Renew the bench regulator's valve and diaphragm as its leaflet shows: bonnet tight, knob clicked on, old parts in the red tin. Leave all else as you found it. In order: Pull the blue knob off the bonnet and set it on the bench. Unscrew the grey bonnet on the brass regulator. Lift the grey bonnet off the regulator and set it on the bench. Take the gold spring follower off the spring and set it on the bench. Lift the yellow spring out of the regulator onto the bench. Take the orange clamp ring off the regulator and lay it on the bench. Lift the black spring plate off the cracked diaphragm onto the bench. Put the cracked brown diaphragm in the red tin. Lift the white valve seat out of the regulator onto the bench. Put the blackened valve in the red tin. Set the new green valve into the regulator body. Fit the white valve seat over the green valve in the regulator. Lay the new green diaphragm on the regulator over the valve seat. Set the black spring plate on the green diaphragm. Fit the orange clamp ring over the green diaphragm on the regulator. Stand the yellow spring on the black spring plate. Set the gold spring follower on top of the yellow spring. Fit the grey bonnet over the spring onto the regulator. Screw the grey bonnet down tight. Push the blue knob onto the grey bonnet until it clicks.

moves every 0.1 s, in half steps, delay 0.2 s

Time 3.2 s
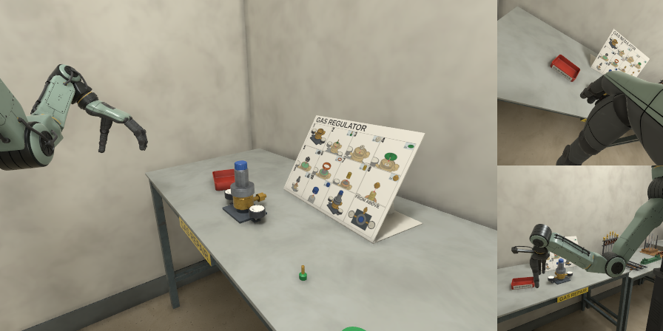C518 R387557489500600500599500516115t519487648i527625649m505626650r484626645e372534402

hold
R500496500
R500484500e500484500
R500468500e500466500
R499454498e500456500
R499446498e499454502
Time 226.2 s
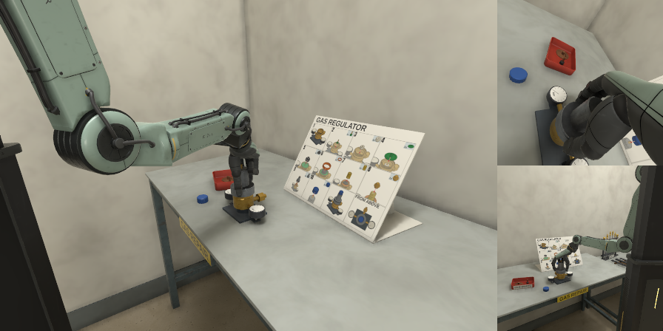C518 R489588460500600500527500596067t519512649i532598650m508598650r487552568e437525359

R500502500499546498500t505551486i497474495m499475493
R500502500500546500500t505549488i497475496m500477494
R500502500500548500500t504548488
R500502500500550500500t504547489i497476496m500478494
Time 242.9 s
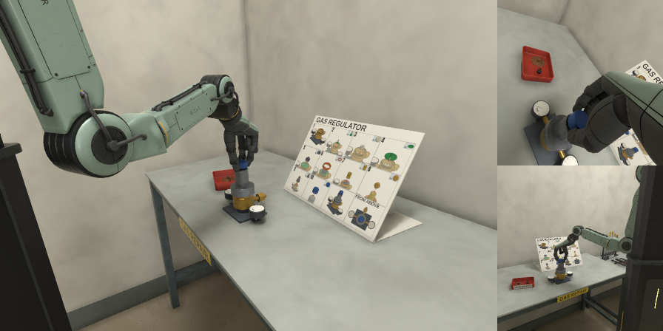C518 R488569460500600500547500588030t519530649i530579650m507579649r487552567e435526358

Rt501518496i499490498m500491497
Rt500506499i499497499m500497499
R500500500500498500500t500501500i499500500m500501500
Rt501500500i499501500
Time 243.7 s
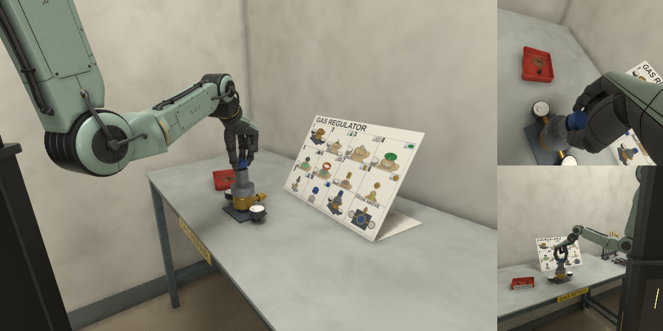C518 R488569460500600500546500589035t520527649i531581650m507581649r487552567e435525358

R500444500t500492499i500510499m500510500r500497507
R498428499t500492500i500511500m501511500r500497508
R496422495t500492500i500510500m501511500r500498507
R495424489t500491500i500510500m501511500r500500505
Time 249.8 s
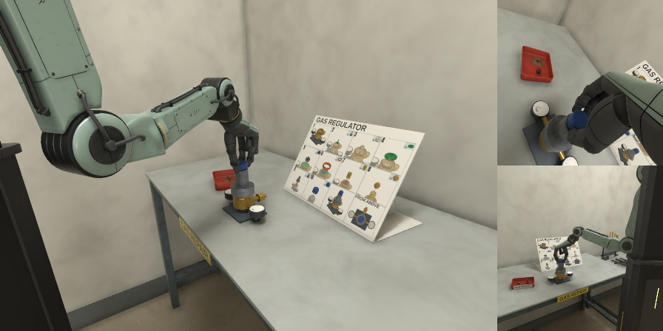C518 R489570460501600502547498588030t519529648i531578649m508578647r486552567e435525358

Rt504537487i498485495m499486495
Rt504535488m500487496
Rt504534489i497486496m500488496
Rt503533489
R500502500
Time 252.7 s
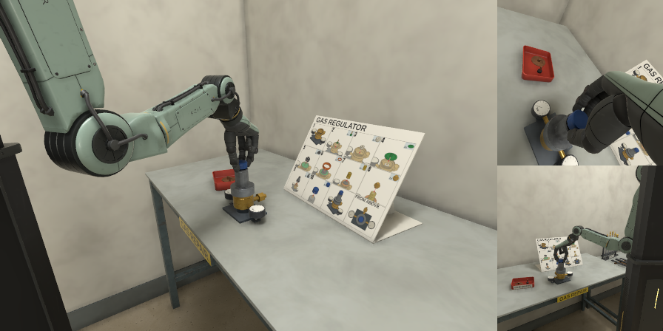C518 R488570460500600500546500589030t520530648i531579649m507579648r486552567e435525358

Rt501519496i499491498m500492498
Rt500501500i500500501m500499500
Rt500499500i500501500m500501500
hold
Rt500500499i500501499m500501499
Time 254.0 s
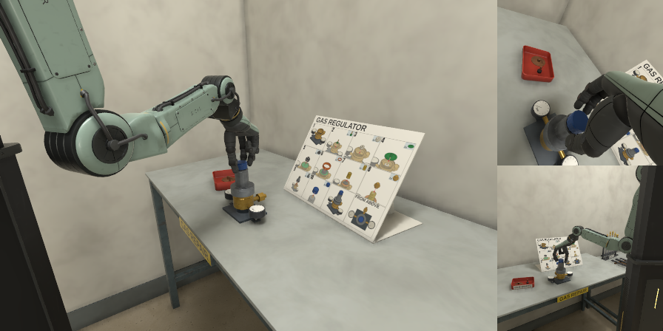C518 R488570460500600500546500589051t519520648i531590649m508591649r486550574e435525358

R500482500
R499470498r500500501
R499464496
R499472496
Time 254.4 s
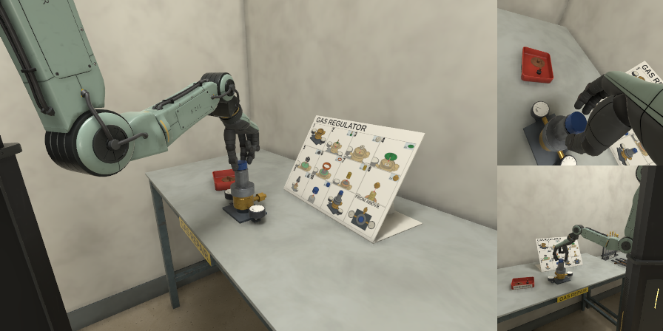C518 R488567460500600500546500589050t519521649i531590649m508590650r487548579e435525358

R499486498
hold
hold
Rt500502500m500498500
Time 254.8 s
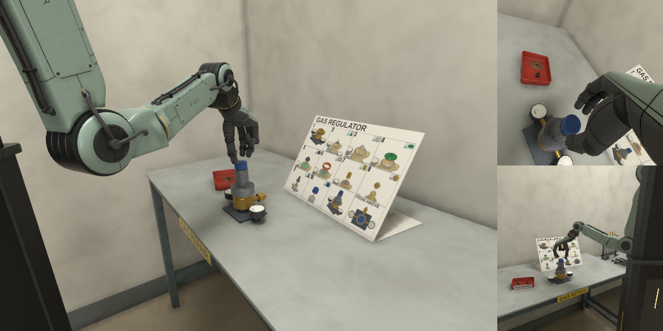C518 R488563460500600500546500589050t519521649i530590649m508590650r486549580e435525359

Rt500505500i500496500m500495500
Rt500505500
Rt500505500i500496500m500495500
Rt500504500i500496500m500495500
Rt500504500m500495500
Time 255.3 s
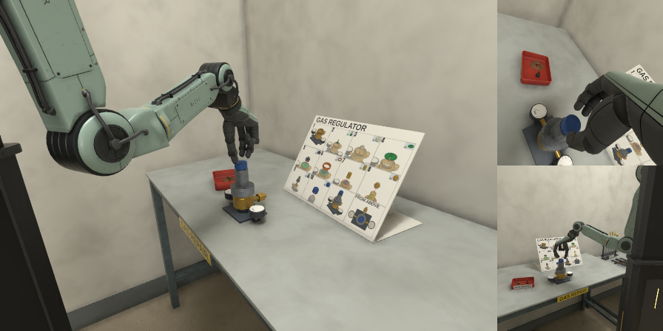C518 R488563460500600500546500589041t519526649i530586649m508586650r486549580e435525359

Rt500504500i500497500m500495500
Rt500504500i500497500m500495500
Rt500505500i500497500m500495500
Rt500505500i500497501m500495500
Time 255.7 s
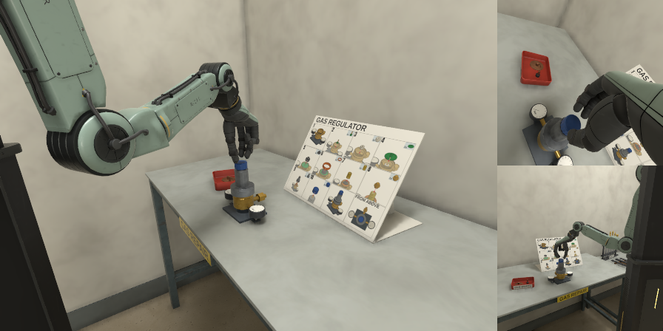C518 R488563460500600500546500589031t519530649i530582649m508579650r486549580e435525359

Rt500505500i500497501m500495500
Rt500504500i500496500m500495500
Rt500505500i500494500m500495500
Rt500505500i500494500m500495500
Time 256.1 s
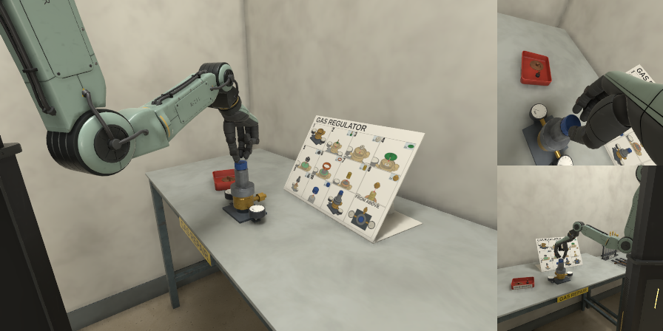C518 R488563460500600500546500589020t520536649i530579650m508573650r486549580e435525359

Rt500505500i500494500
Rt500505500i500494500
Rt500503499i500497499m500498499
Rt501513496i499493498m499494498r500500498
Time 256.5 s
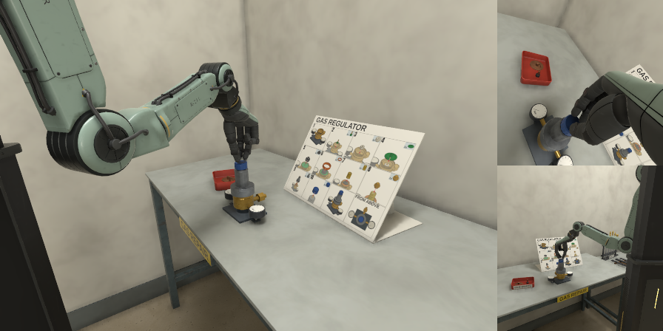C518 R488563460500600500546500589008t520542649i530571650m508568650r486549580e435525359

Rt500501500i500498500m500499500r500499500
R500504500t500509497i499495498m500497498r500500498
R500510500t501515494i499491497m500493496r500500496
R499512498t499496501i501501500m500503501r500500501
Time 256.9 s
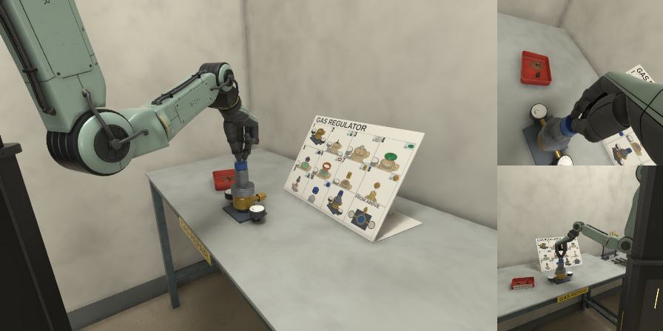C518 R488563460500600500546500589000t520549647i530566650m508564649r486548579e435525359

R499514498i501503501
R500516500
R499524498t500494502i500503502
R499530498t500498501i500502501m500500501
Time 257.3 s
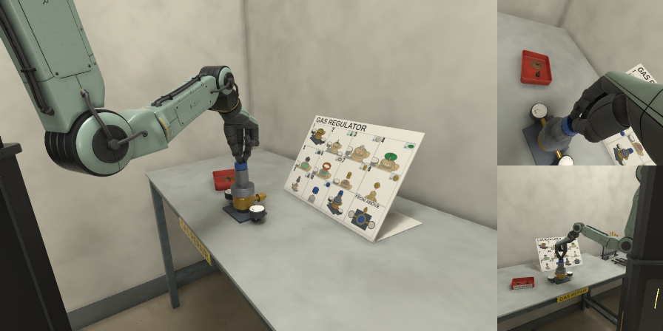C518 R488564460500600501546499589000t520550647i530564649m508565649r486548579e435525358

R499536498t501504499i500499500m500497499r500501497
R499540498t502510497i499497499m500495498r500500496
R499542498t501509497m500496498
Rt501507498i500498499m500498499r500500497
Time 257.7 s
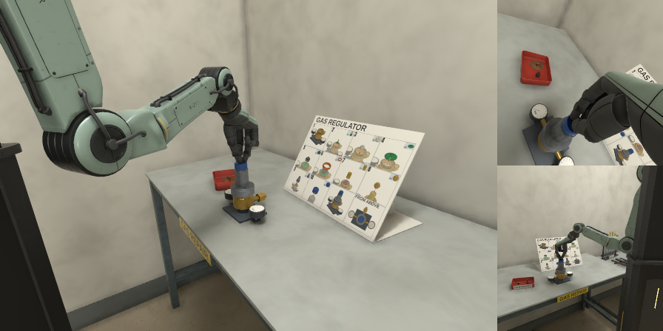C518 R488565460500600502546498589000t519550647i530564649m508564648r486549578e435525358

Rt501505499i500499500m500499500r500500497
Rt501503499m500501500r500500497
Rt501502500r500501497
Rt501501500i500501500m500501500r500501497
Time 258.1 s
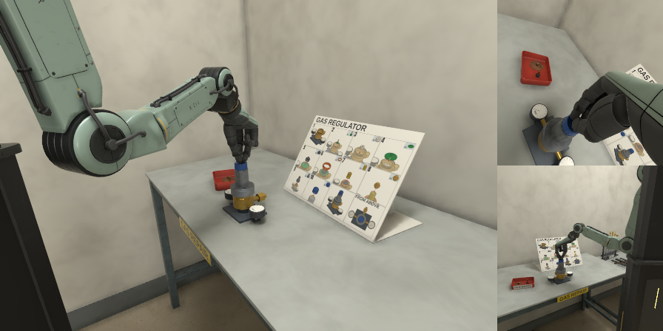C518 R488565460500600502546498589000t519550647i530564649m508563648r486548574e435525358

R499546498
R499550498r500501498
Rt501504499i500499500m500499500
Rt501508498i500497499m500497499r500501498
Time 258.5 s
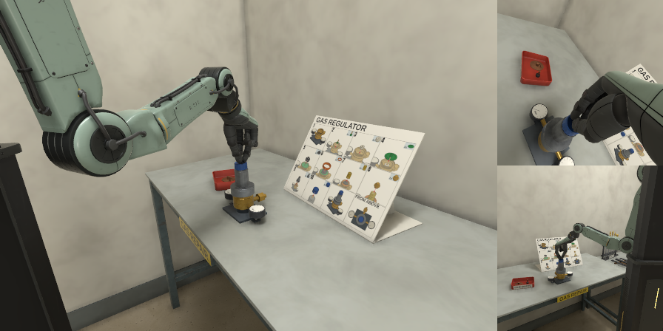C518 R488565460500600502546498589000t519550647i530564649m508564648r486549571e435525358

R500534500t502509497i499496499m500496498r500501498
R499518498
R500504500t501507498i500497499m499498499r500501499
R499490496t501504499i500499500m499499500
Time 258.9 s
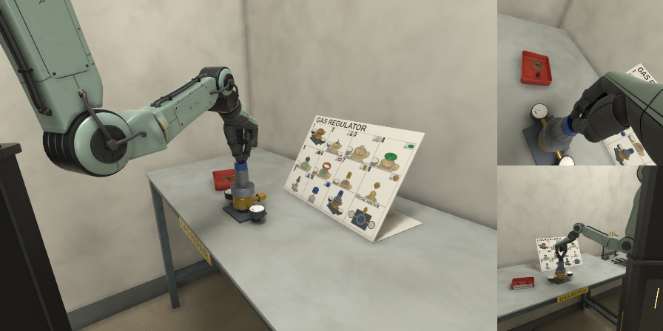C518 R488565460500600502546499589000t519551647i530564649m508563648r486551568e435525358

R499488496t501503499
Rt500494502i500503501m501504502r500498509
hold
Rt500495502
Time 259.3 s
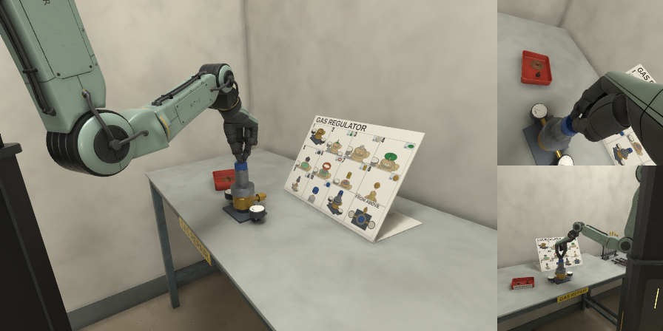C518 R488563459500600500546500589000t520551647i530564649m507563648r486552568e435525358

Rr500499505
hold
Rt500496500i500504500m500503500
Rt500493500i500507500m500507500
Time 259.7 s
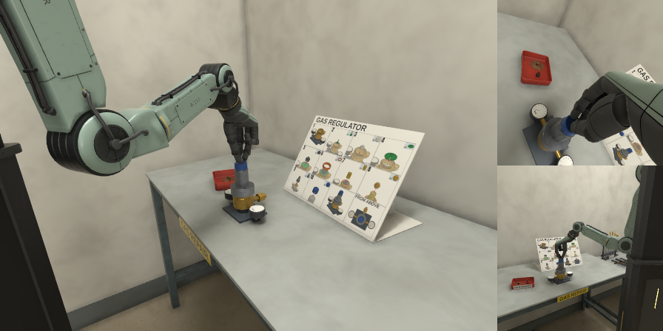C518 R488563460500600500546500589002t519546649i530567650m508567650r486549578e435525359

Rt500490500i500510500m500510500
Rt500489500i501511500m500511500
Rt500489500i501511500m500511500
Rt500489500i500511500m500511500
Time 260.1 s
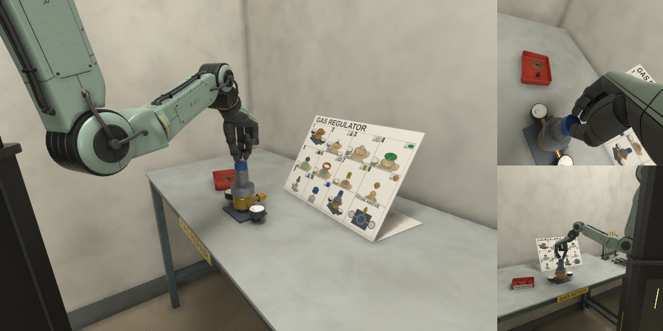C518 R488563460500600500546500589019t519538649i530575650m508575650r486549579e435525359

Rt500489500i500511500m500511500
Rt500492500
Rt500495500
hold
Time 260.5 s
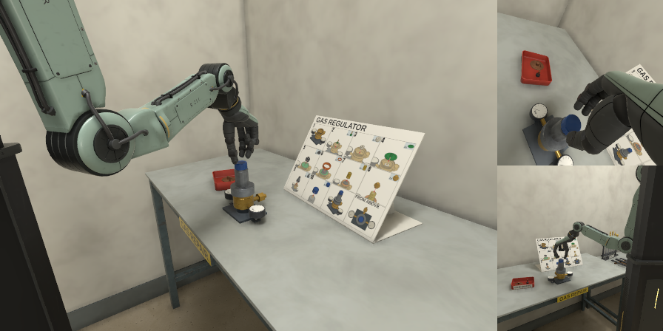C518 R488563459500600500546500589046t519524649i531589650m509589650r486549579e435525359

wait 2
R500504500
R503512503
R503518503
R502522501
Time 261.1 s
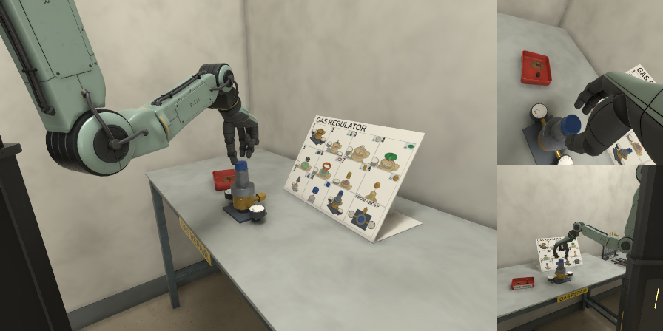C518 R488563460500600500546500589052t519521649i531591650m509592650r486549579e435525359

R500520500
R500516500
R500512500
hold
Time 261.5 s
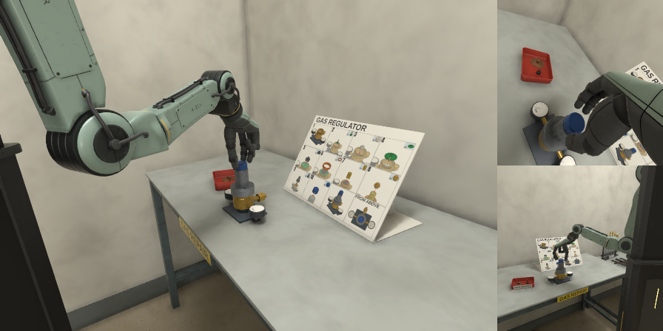C518 R489568460500600500546500589052t519521649i531592650m509592650r486549579e435525358

hold
hold
Rt500505500i500497500m500496500
Rt500509500i500494500m500493500
Rt500511500i500491500m500490500
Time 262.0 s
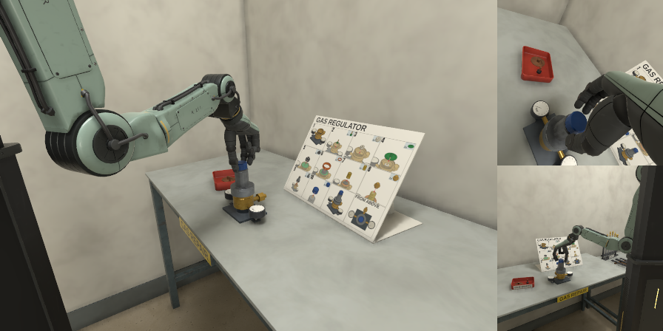C518 R489569460500600500546500589052t519521649i531592650m509592650r486549579e435525358

Rt500505500i500489500
Rt500499500i500496500m500495500
Ri500496500m500496500
R500500500t501513497i499496499m499495498r500500499
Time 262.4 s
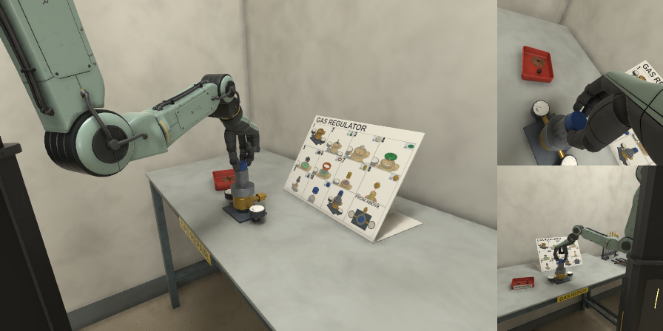C518 R489569460500600500546500589035t519528649i531582650m509582650r486549579e435525358

Rt502527493i498490497m499491496r500500496
Rt503535489i498487496m499487495
Ri498486496r500500496
Ri498485496m500486495r500500497
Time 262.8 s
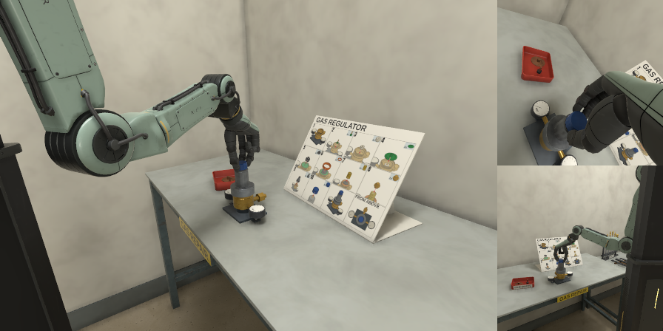C518 R489569460500600500546500589032t519529649i531580650m508579649r486549578e435525358

R500496500r500500497
R500494500r500501497
hold
Rr500501497
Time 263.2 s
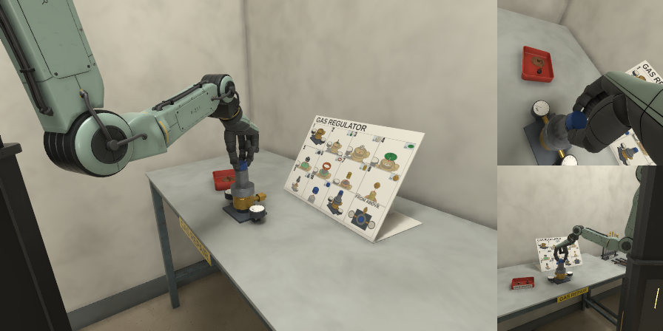C518 R488569460500600500546500589031t519530648i531580650m508580650r486549573e435525358

hold
Rr500501497
Rt502516496i499492498m500493497r500500499
Rt500501500i500500501m500499500r500500502
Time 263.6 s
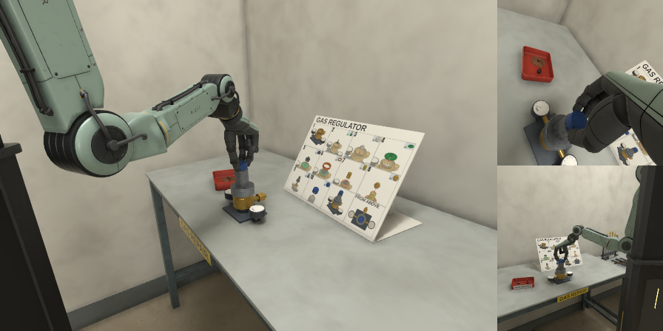C518 R488569460500600500546500589031t519530648i531580650m508580650r486550570e435525358

Rt500499500i500501500m500501500
hold
Rt500500499i500501499m500501499
Ri500501500m500501500
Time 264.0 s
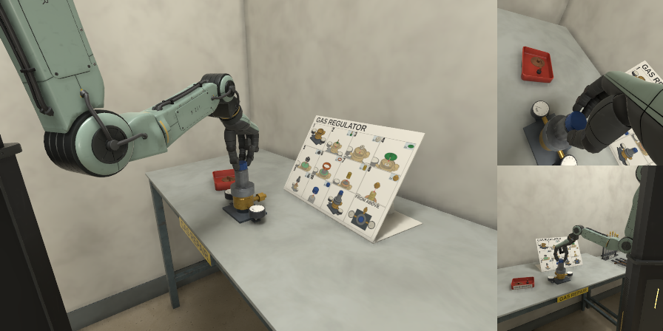C518 R489569460500600500546500589035t519527649i531581650m508581650r486550571e435525358

R500484500t500497500i500505500m500505500
R500456500t500493500i500508500m500509500r500499504
R498436499t501490500i500510500m500511500r500499506
R497424497t501490500i500511500m500511500r500499506
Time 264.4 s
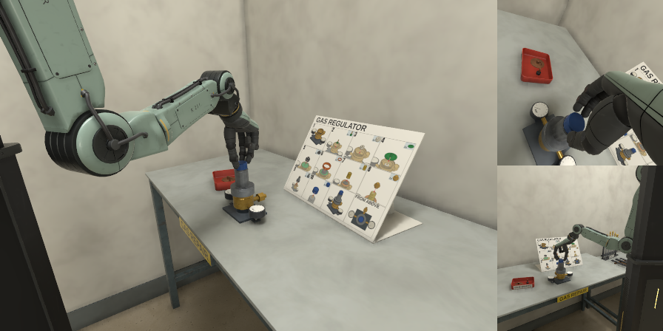C518 R489566460500600501546500589040t519525648i531585650m508585650r486550571e435525358

R496424493t500491500i500511500m500510500r500499505
R494428485t500493500i500508500m500508500
R491446482
R489470482
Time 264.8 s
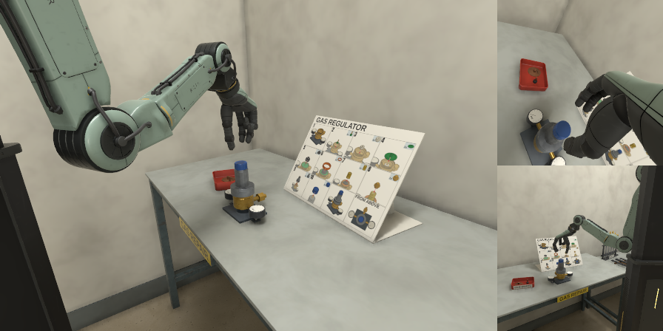C518 R488549459500600501546499589066t519514648i531599650m508599650r486548579e437525361

R492490486
hold
hold
hold
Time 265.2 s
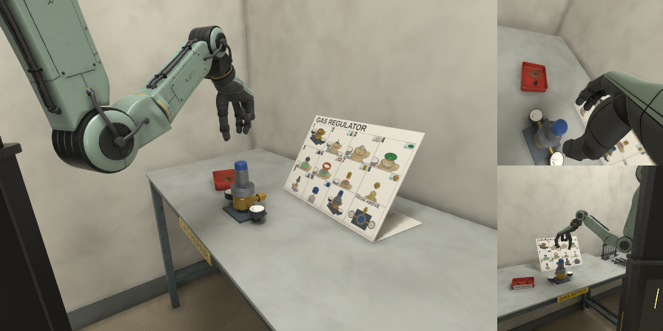C518 R486543456500600501546499589072t519511648i531601650m509602650r486548579e436525360

hold
hold
hold
hold
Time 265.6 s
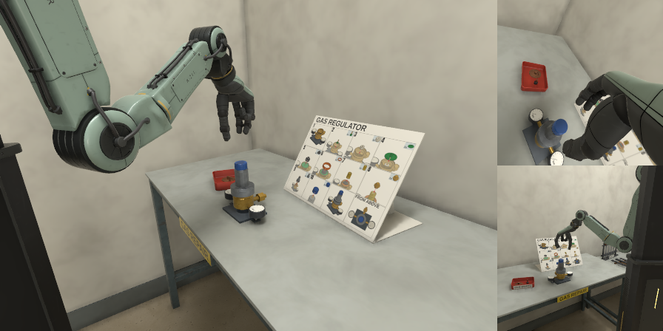C518 R486544456500600500546500589072t519511648i531601650m509602650r486548579e436525361

hold
hold
hold
hold
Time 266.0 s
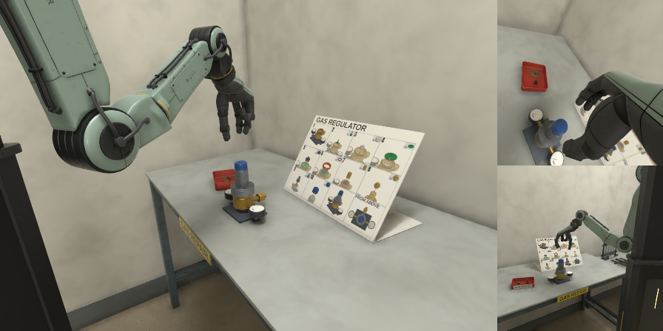C518 R486544456500600500546500589072t519511648i531601650m509602650r486548579e436525361

hold
hold
hold
hold
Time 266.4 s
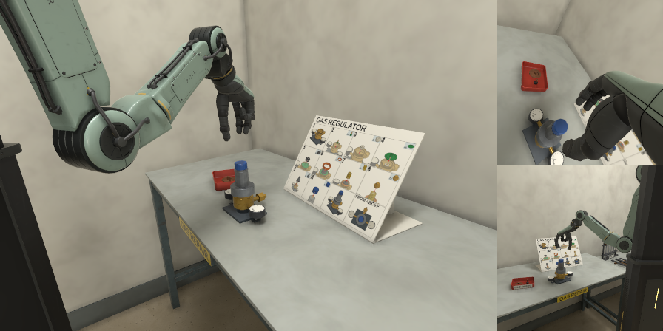C518 R486544456500600500546500589072t519511648i531601650m509602650r486548579e436525361

done
